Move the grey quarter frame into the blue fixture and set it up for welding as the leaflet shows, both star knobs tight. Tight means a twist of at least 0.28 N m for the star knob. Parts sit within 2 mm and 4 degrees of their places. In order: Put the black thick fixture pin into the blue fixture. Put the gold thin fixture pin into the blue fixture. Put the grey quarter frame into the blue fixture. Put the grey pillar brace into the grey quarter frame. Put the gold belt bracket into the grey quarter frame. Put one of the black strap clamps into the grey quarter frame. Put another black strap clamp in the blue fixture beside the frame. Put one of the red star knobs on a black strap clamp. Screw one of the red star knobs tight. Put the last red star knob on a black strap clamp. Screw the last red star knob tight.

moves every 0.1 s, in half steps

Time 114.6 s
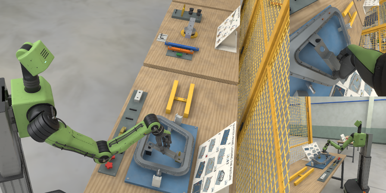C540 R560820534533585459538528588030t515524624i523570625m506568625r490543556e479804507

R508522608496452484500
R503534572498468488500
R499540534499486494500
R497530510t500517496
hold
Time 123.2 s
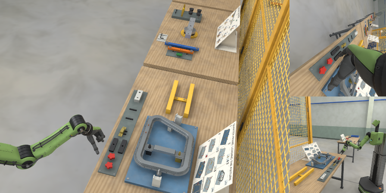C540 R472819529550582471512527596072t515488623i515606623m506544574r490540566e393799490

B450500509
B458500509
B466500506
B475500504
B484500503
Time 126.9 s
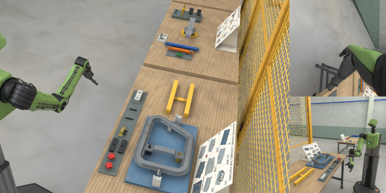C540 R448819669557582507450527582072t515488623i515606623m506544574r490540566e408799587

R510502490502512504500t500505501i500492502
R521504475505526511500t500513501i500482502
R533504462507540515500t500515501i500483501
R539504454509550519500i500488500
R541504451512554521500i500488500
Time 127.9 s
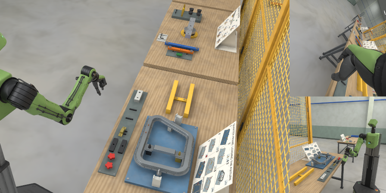C540 R463821648529595489519505598028t515516624i515574625m506544574r490540566e419807572

R541502444518556516500t501508499i501488498m500500498r500500498
R543502442519554514500t500501500i500499500m500500501r500500501
R543502442519554511500t500511499i500494499m500500499r500500499
R542502439521554513500t500500501i499507501m500500501r500500501
R543502438522556511500t500499500m500500501
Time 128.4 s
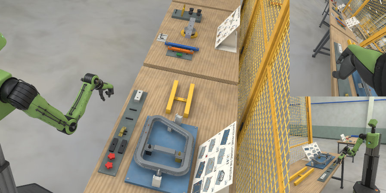C540 R475822631511599497568494573019t515522624i515570625m506543573r490540566e427811557

R543502435522554511500t500497500
R543502435523554509500
R543502435524554508500
R542500432524552505500
R541500431524552505500
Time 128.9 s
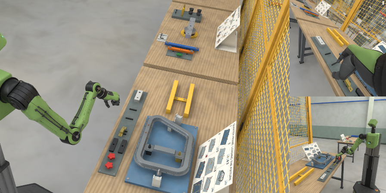C540 R486822615507599515595488530023t515521624i515574626m506543574r490540566e435811539

R540500432525552503500
R540502432526550502500
R540502432526550502500
R538502434524548501500
R539514437526546499500
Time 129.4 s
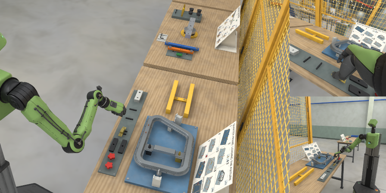C540 R496823598517593533598489483023t515521624i515574626m506543574r490540566e442806521

R537530440526540499500
R528556456520526503500
R517576473514510505500
R507572488506500505500
R499552494502498504500
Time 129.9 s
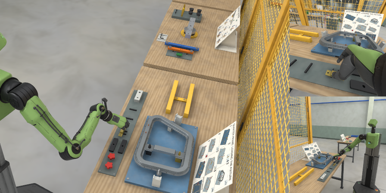C540 R502838590519588542594495467023t515521624i515574626m506543574r490540566e442804509

R498528499500498503500
hold
R500502500
hold
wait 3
R499514502500500503500e490494507
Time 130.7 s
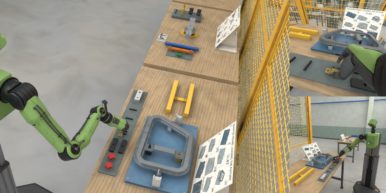C540 R501841590518589543595496468023t515521624i515574626m506543574r490540566e440805508

R500532503500500507500
R500540503
R499536502499498504500
R499520502
R500508500
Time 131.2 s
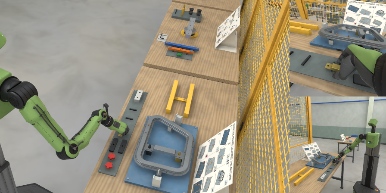C540 R501849590514590542595500469023t515521624i515574626m506543574r490540566e437807511

hold
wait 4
Rt500505500i500494500
hold
Ri500494499
Rt500503500i500494499
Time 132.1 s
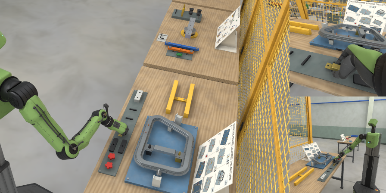C540 R501849590513589543595501469016t515525624i515569626m506543574r490540566e438807511

Rt500503500i500495500
Rt500503500
Rt500504500i500496500
Ri500495500
Rt499504500i500495500
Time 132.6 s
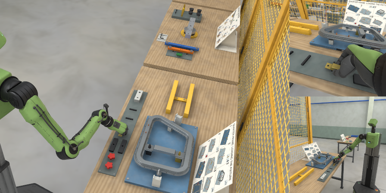C540 R501849590513589543595501469009t515529624i515562626m506543574r490540566e438807511

Rt500502499i501497499
Rt500507498i501493497m500500498r500500498
Rt501512497i502489496m500500497r500500497
R499490502t501513496m500500497r500500497
R499472502501504498500i502489496m500500497r500500497
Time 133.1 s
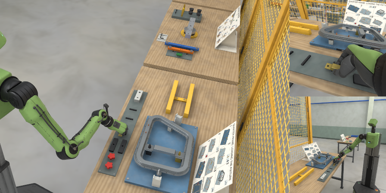C540 R501848590514590542595500469007t515530624i516561625m506544572r490540563e438806511

R500448503501506496500m500500497r500500497
R502428504498508496500m500500497r500500497
R501416506496508495500m500500497r500500497
R498412503498508493500
R497422500498508493500t502512497m500500497r500501497
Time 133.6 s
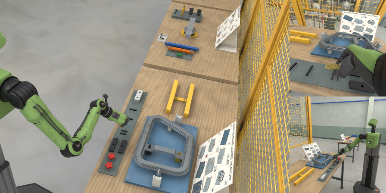C540 R502832591520589540593496463007t515531624i516561625m506544568r490540559e443803512

R498440496498506496500
R497462498498504496500m500500497
R498482499m500500497r500501499
R500494500
hold
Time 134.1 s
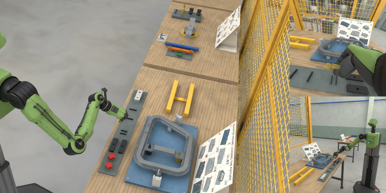C540 R501821590525589538591492459007t516531624i516561625m506544563r490542556e446801513

hold
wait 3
B499500496
B494500483
B488500465
R497498493 B483501448
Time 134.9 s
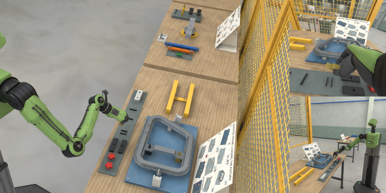C540 R503821581526589537589492455007t516531624i516561625m506544563r490542556e444801506

B480501438
R499498495 B479501435
B479501439
B482501447
B487501461
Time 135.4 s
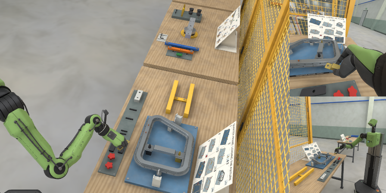C540 R504821535534589530577492436007t516531624i516561625m506544563r490542556e430800475

R499500504 B493500479
hold
R502500507
hold
hold
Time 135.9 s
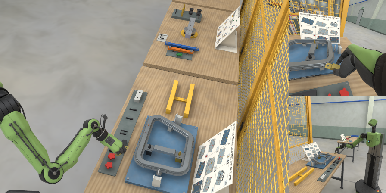C540 R503821528535589529574492434007t516531624i516561625m506544563r490542556e427801471

hold
R500500500
hold
hold
hold
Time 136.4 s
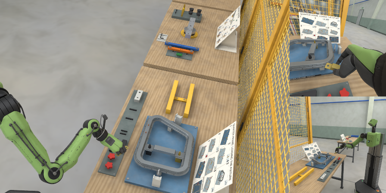C540 R503821528535589529575492434007t516531624i516561625m506544563r490542556e427801471

R502500501500500500500
R513500513502498501500
R530502529501494503500
R550504551503488505500
R564506572504484506500
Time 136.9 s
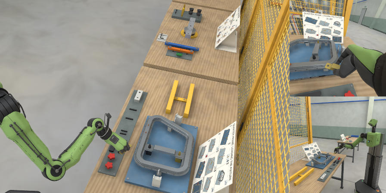C540 R509821534532589532577495437007t516531624i516561625m506544563r490542556e429802479

R571502589504480506500
R572498598504478506500
R572498600503476505500
R570498600501474503500
R564498598499474502500
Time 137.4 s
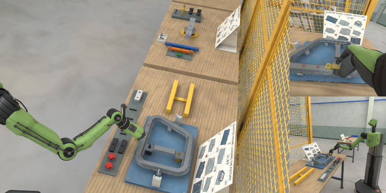C540 R528822559519590539589501454007t516531624i516561625m506544563r490542556e438798508

R557498593499474502500
R546500589498474499500t503512497i501489497m500501500r500501500
R532506580499476497500
R518520554501482498500
R506532525
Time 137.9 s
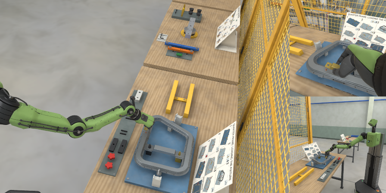C540 R538824581510590542597501474007t518531624i515561625m507545563r490543556e445783529

R502526507500496500500
Rt500511497i502487496
hold
hold
hold
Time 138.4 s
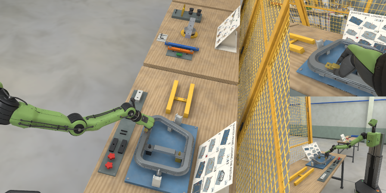C540 R538827582509590542597501476007t517531624i515561625m507545563r490543556e445782530

hold
hold
R498508499499498497500
R496516501497496497500t499511497
R496520501498496499500
R497516501
